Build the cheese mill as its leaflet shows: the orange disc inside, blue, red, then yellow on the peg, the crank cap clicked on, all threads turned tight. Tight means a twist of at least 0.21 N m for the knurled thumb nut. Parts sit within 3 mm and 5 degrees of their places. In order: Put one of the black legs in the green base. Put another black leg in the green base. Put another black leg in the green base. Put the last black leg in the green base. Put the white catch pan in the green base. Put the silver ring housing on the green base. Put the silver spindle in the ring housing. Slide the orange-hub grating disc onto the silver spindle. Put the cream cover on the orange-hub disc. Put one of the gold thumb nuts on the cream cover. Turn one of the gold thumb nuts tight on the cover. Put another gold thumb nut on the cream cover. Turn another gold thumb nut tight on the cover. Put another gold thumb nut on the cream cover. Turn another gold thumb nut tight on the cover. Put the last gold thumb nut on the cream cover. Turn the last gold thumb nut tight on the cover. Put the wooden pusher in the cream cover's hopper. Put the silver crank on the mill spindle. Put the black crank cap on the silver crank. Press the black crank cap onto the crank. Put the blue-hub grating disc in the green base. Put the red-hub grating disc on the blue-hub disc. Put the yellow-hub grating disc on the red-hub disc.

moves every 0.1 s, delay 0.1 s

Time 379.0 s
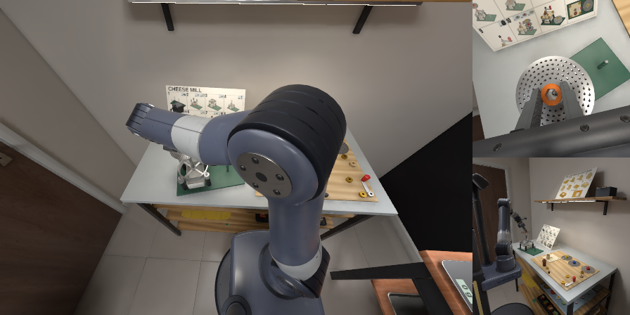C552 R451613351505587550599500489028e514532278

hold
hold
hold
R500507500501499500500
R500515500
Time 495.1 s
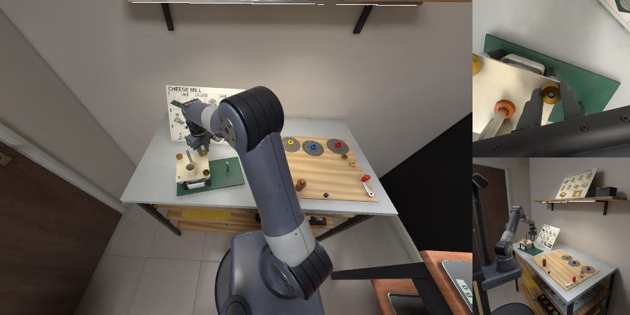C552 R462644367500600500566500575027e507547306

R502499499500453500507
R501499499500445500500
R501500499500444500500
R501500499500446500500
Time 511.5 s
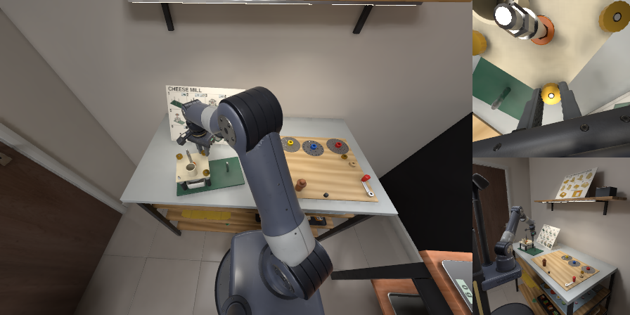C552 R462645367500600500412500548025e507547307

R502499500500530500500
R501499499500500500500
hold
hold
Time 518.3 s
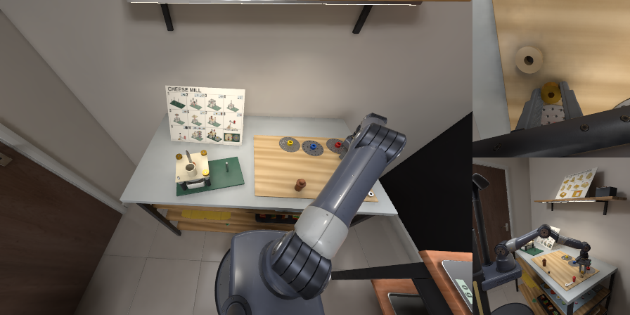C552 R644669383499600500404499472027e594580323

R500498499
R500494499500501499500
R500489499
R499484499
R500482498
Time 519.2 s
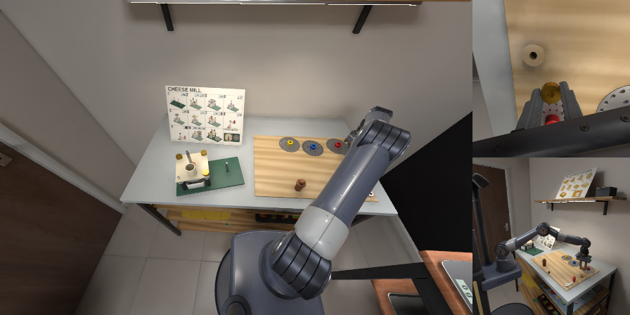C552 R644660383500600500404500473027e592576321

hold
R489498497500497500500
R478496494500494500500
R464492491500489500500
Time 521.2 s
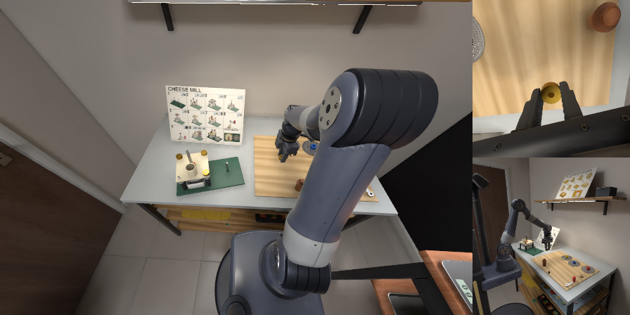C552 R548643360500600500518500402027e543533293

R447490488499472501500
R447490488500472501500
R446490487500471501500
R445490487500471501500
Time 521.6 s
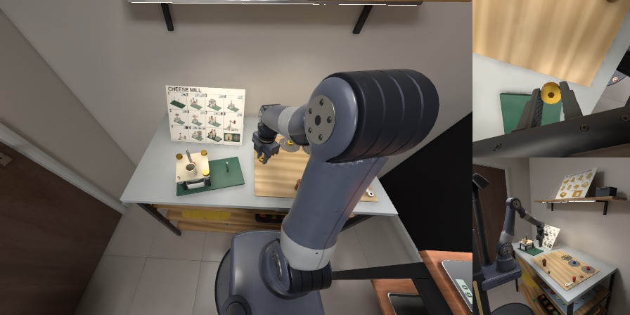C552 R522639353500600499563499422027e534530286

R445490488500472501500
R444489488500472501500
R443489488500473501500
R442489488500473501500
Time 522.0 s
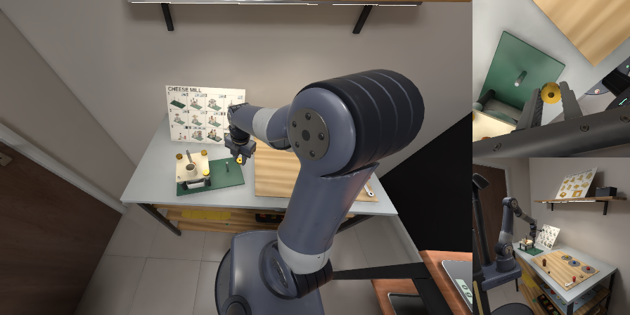C552 R497634347501600500590499456027e528530283

R441489487500473501500
R442489487499475501500
R441489487499476501500
R441489487500478501500
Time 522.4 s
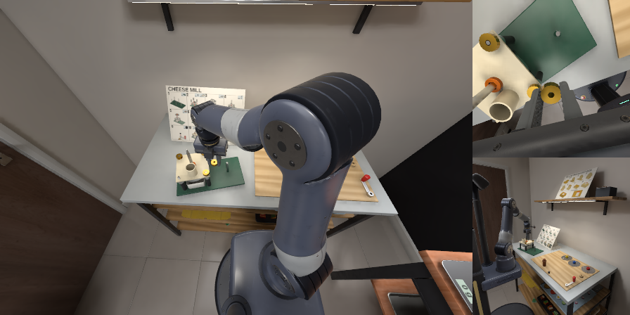C552 R475630342500600499600499491027e521531284

R442490487500479501500
R446494487500482501500
R452501489500485501500
R467513492500491501500
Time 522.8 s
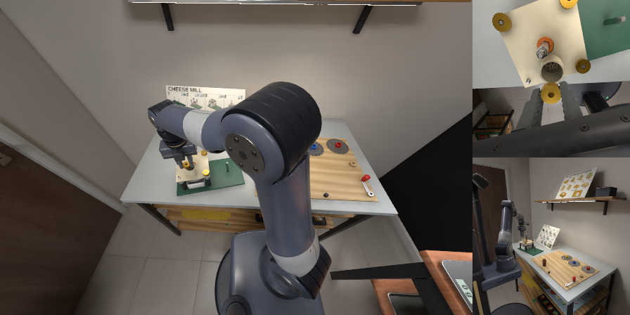C552 R447627335500600499597500525027e506537286

R483523496500497500500
R494524499
R499520500
R501511500500500501500
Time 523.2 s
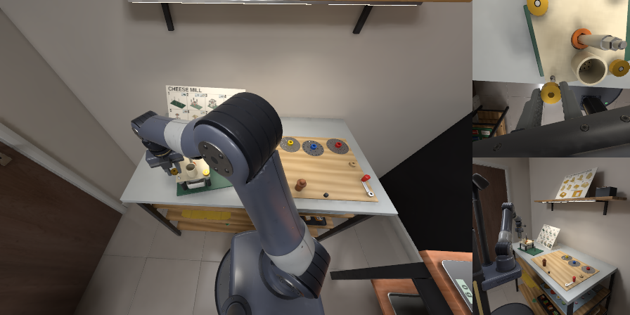C552 R439636333501600499595500531027e501541289

hold
hold
hold
hold
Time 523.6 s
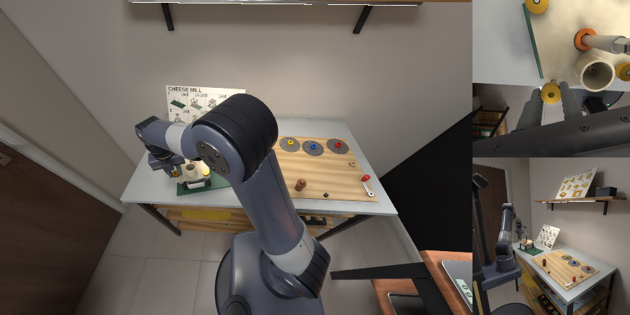C552 R439638333500600499595500531027e501541289

hold
R502499500
R503499500
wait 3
R502504499
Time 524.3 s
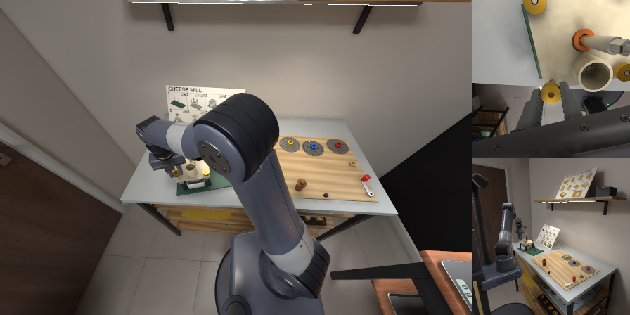C552 R440638334500600499595500531027e501541289

R503509499501500500500
R502509500
R501507500
R501507499
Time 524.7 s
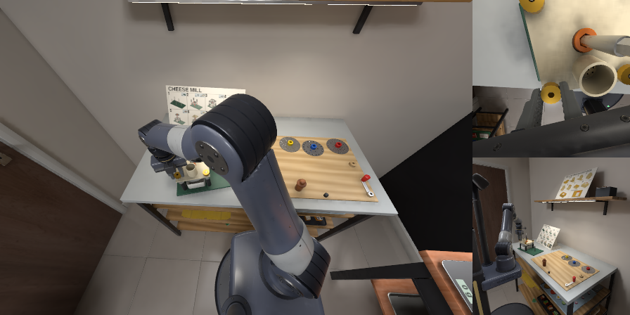C552 R440642333500600500595500531027e500541290

R501507499
R501504500
R501501500
hold
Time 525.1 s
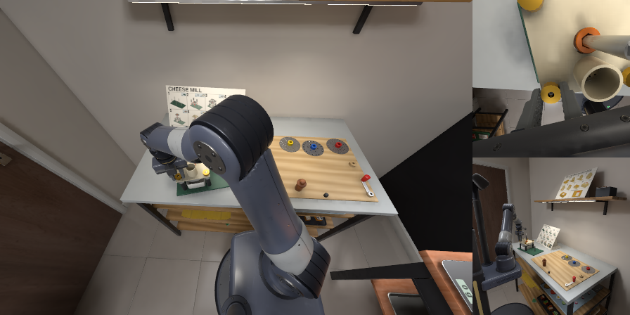C552 R440644334500600500595500531027e499542290

hold
R501501500500521500500
R501501500500543500500
R501501500500550500500
R501501500500551500500
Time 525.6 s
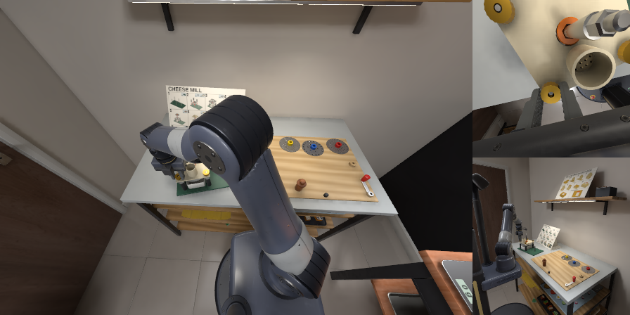C552 R440644334500600500600500491027e499542290

R501501499500552500500
R502500499500552500500
R502500499500552500500
R502500499500551500500
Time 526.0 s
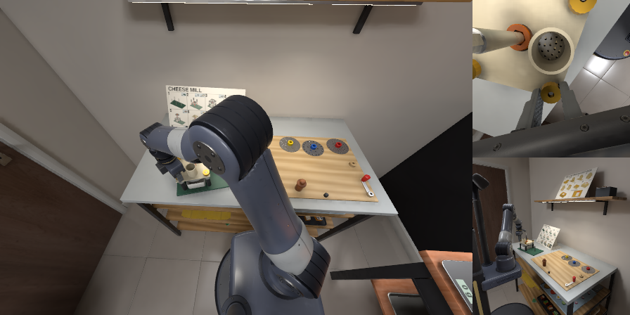C552 R440644333500600500565500424027e499542290

R502500499500552500500
R502500499500552500500
R502500499500552500500
R502500499500552500500
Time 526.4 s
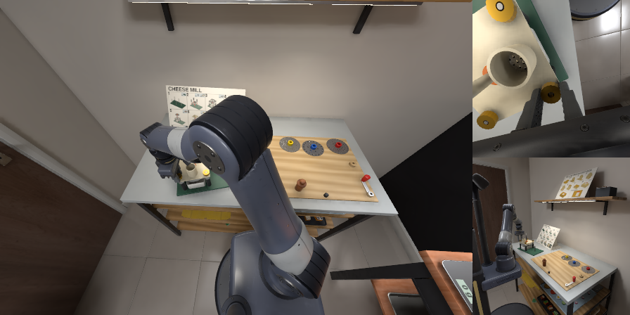C552 R440644334500600500483500402027e499542290

R502500499500552500500
R502500498500552500500
R502500498500551500500
R502500498500552500500
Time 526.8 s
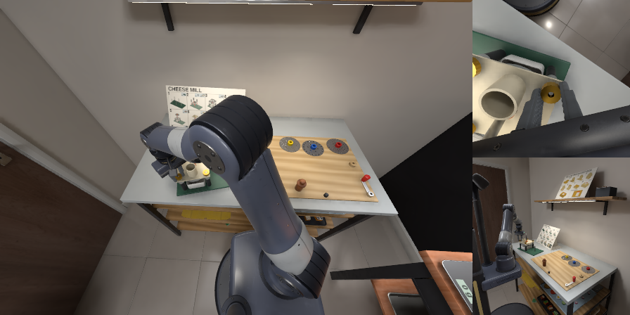C552 R440644334500600500425500434027e499542290

R502500498500552500500
R502500498500551500500
R502500498500551500500
R501500498500552500500
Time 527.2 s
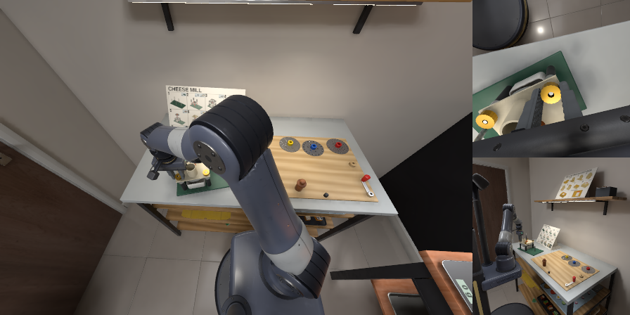C552 R440644334500600500400500505027e499542290

R501500498500552500500
R501500498500551500500
R501500498500551500500
R501500498500552500500
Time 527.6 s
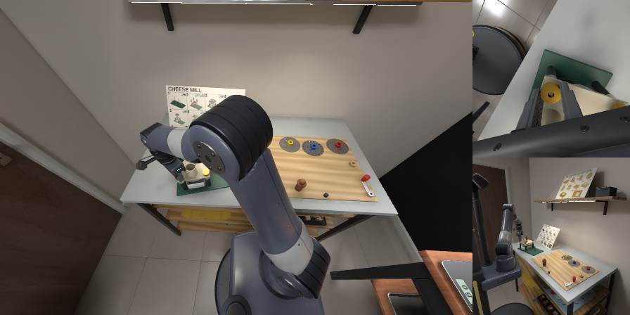C552 R440644334500600500433500574027e499542290

R501500498500551500500
R501500498500551500500
R500500498500552501500
R500500499500548500500
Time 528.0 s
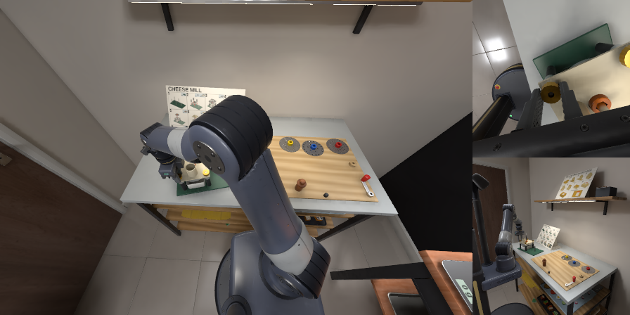C552 R441644334500600500504500600027e499542290

R500500499500530500500
hold
hold
hold
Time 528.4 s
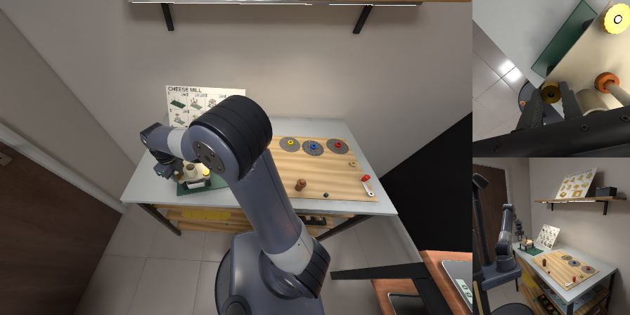C552 R441644334501600500539500592027e499542291

R501499500
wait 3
R501499499500478500510
R500500499500454500507
R500500499500446500500
R501499499500445500500
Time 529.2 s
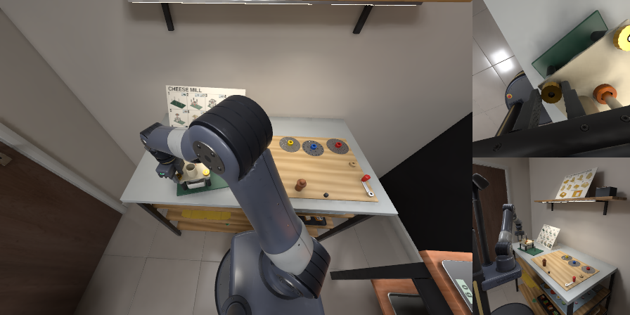C552 R440644333501600500507500600034e499542290

R501499499500446500500
R501499500500446500500
R501500500500446500500
R501500500499446500500
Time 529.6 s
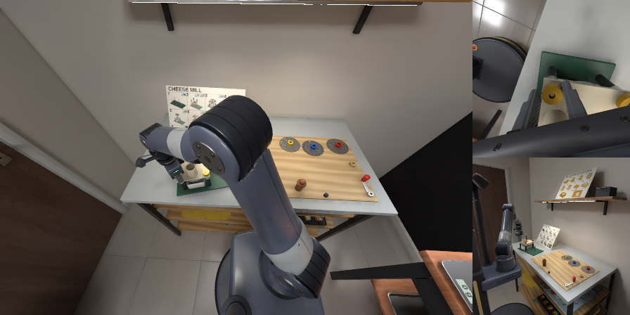C552 R440644333501600501423500564034e499542290

R501499500499446500500
R501499500500446500500
R501499499500445500500
R501499499500445500500
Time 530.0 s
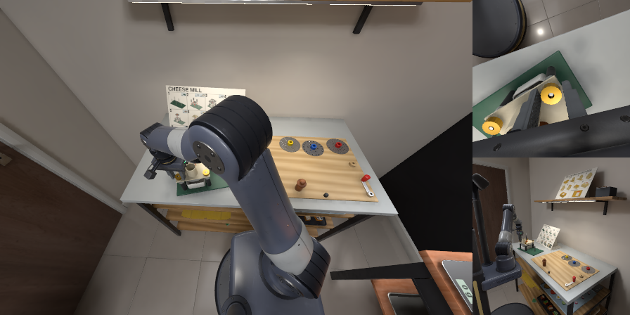C552 R440644334500600500400500498034e499542290

R501499500500445500500
R501500500500445500500
R501500500500445500500
R501499499500446500500
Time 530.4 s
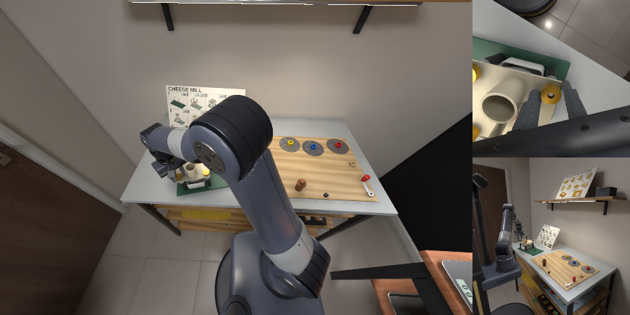C552 R440644334500600500435500424034e499542290

R501499499500446500500
R501499499500446500500
R501500500500446500500
R501499500500446500500
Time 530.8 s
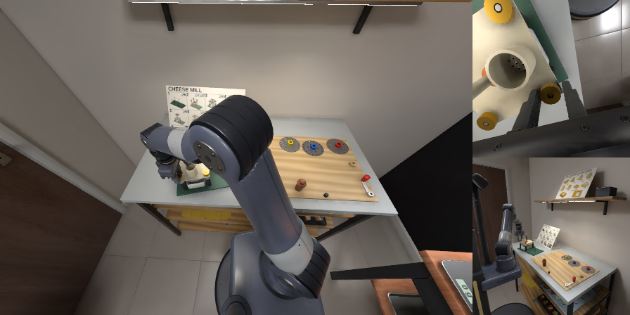C552 R440644333500600500512500401034e499542290

R501499500500446500500
R501499499500445500500
R501500499500446500500
R501500500500446500500
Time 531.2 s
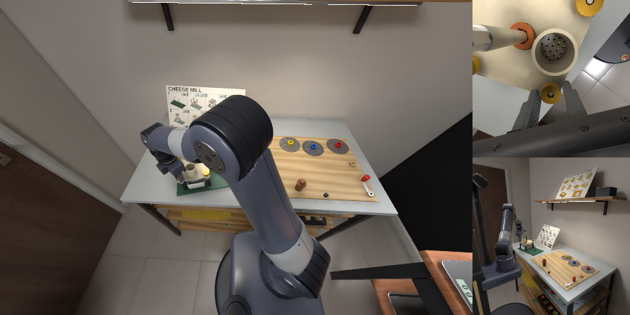C552 R440644333500600500582500442034e499542290

R501499500500446500500
R501499500500446500500
R501499499501445500500
R501499499500454500486
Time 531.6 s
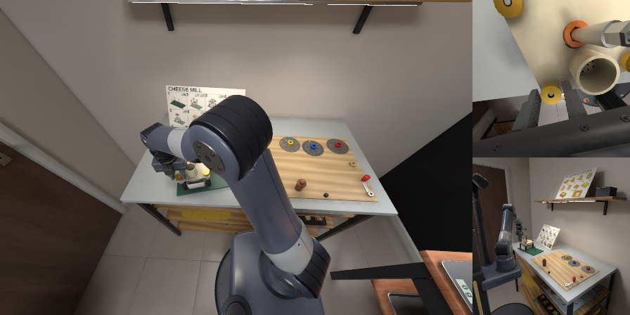C552 R440644334500600500598500522034e499542291

R501499500500492500500
R501500500500532500500
R500500500500551500500
R500500500501555500500
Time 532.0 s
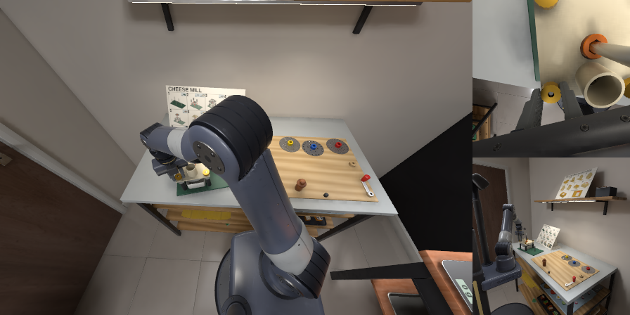C552 R440644333501600500593500535027e499542291

R501500500501555500500
R501500500500554501490
R501500500500554501500
R501500500500554500500
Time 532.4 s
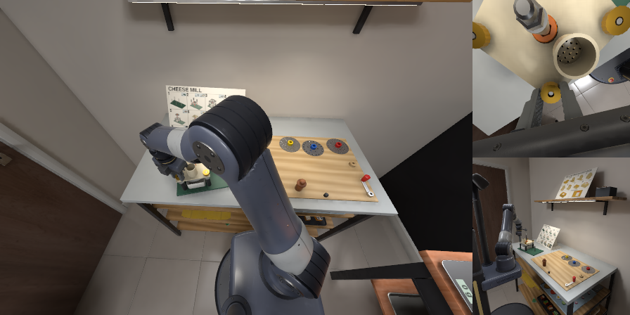C552 R440644333500600500584500445027e499542291

R502500500500554500500
R502500500501555500500
R502500499500555500500
R502500499500555500500
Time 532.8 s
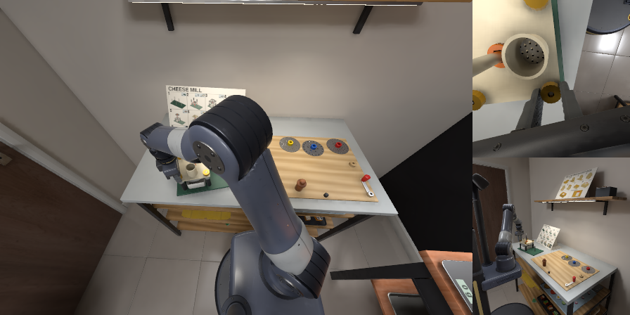C552 R440644334500600500516500401027e499542291

R502500499500555500500
R502500499500555500500
R502500499500554500500
R502500498500555500500
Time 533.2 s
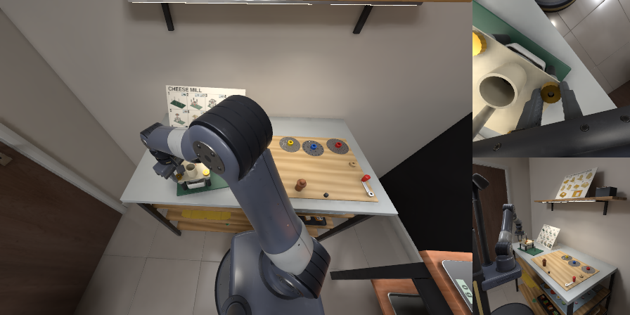C552 R440644334500600500438500422027e499542291

R502500498500555500500
R502500498500555500500
R501500498500555500500
R501500498500554500500
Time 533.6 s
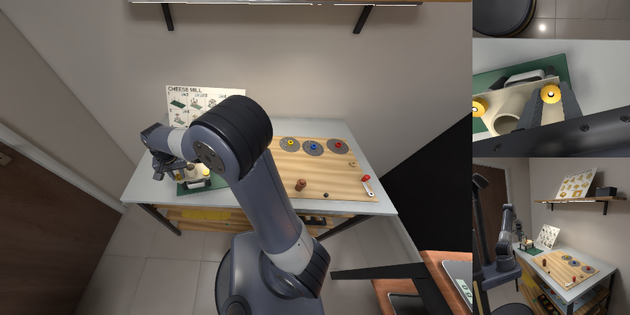C552 R440644334500600500401500484027e499542290

R501500498500554500500
R501500498500554500500
R501500498500554500500
R500500498500555500500
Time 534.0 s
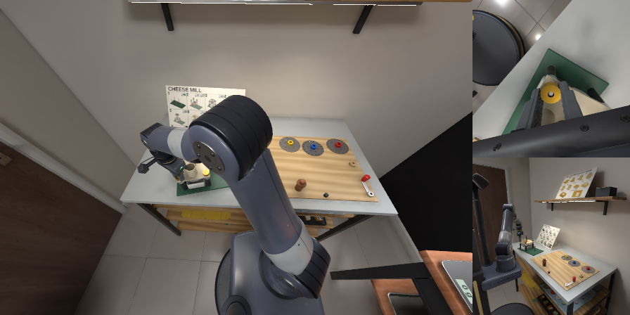C552 R440644334500600500421500561027e499542290

R500500498500556500500
R500500498500554501500
R500500499500554501500
R500500499500551500500
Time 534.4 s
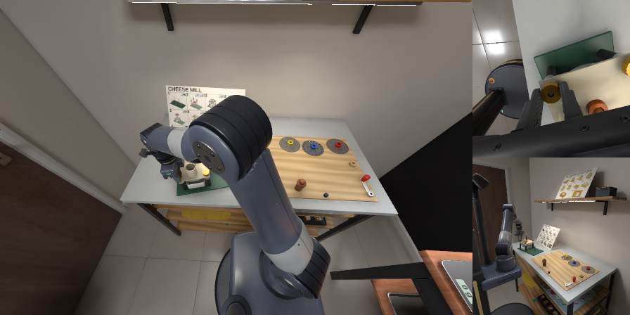C552 R441644334500600500493500600027e499542291

R500500499500531500500
hold
hold
hold
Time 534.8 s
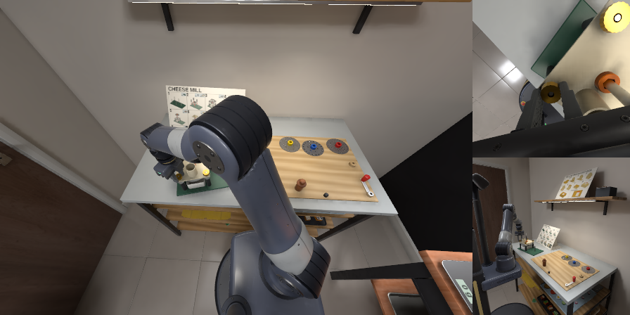C552 R441644334501600500541500591027e499542291

R500500499500477500510
R500500499500454500506
R500500500500445501500
R501499500500445501500
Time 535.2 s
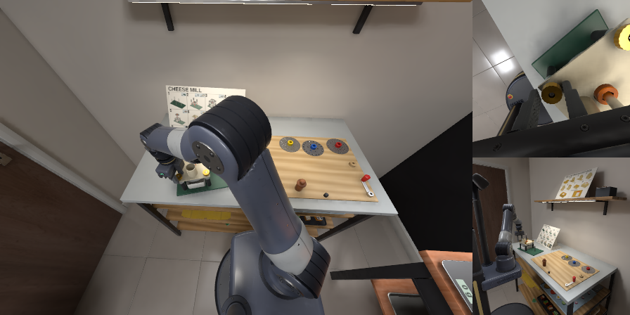C552 R440644333501600500508500600037e499542291

R501499499500446500500
R501499499500445500500
R501499500500445500500
R501499500500445500500
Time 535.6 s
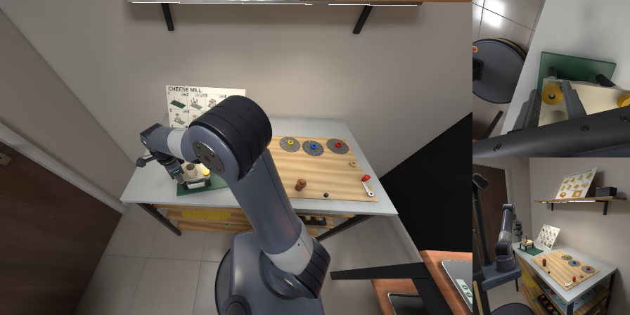C552 R440644333500600500424500565033e499542291

R501499500500445500500
R501499499500445500500
R501499499500446500500
R501500500500445500500
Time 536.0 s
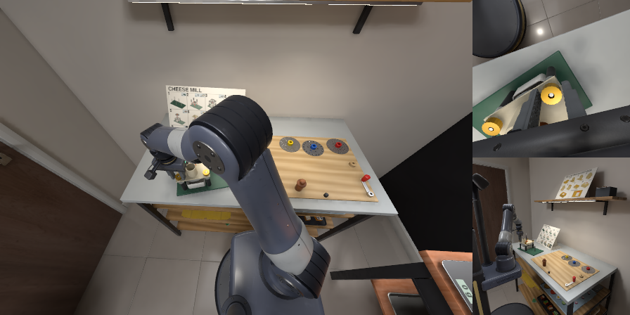C552 R440644333500600500400500498033e499542290

R501500500500445500500
R501499500500446500500
R501499499500446500500
R501499499500445500500
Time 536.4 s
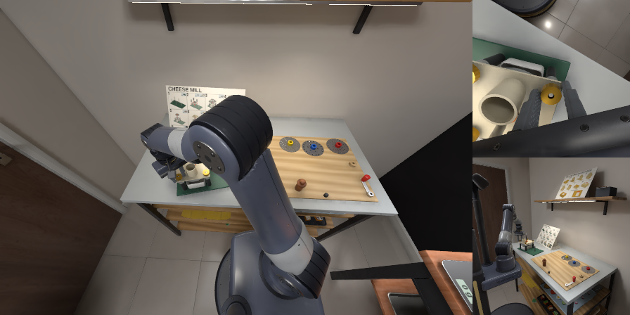C552 R440644334500600500442500418033e499542290

R501499500500445499500
R501499500500445500500
R501500499500446500500
R501500499500445500500
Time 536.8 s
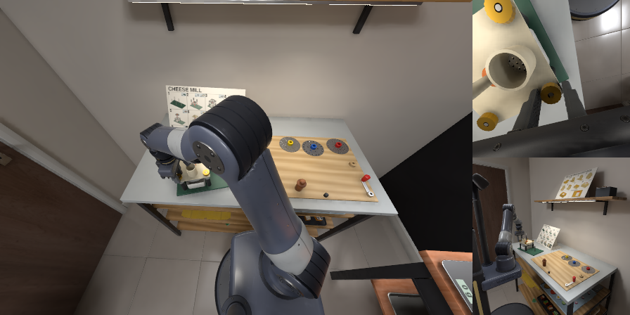C552 R440644334500600500511500401033e499542291

R501499500500446500500
R501499500500445500500
R501499500500445500500
R501500499500446500500
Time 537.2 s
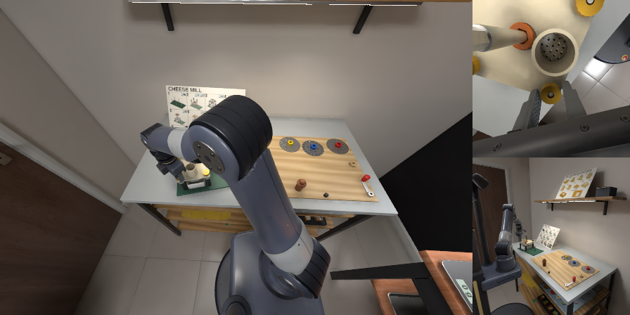C552 R440644334500600500587500451033e499542291

R501499499500445500500
R501499500500445500500
R501499500500445500500
R501500500500454500487
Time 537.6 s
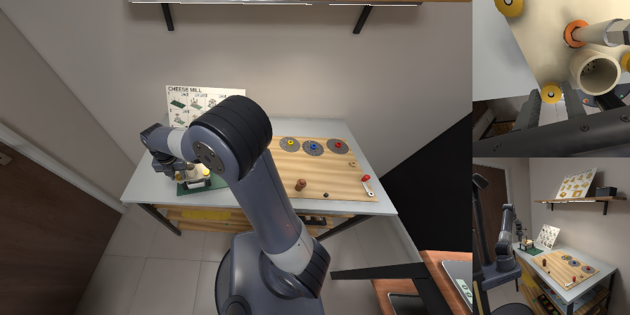C552 R440644334500600500597500522033e499542291

R501499499500491500500
R501499499500533500500
R501499499500551500500
R501499499500555500500
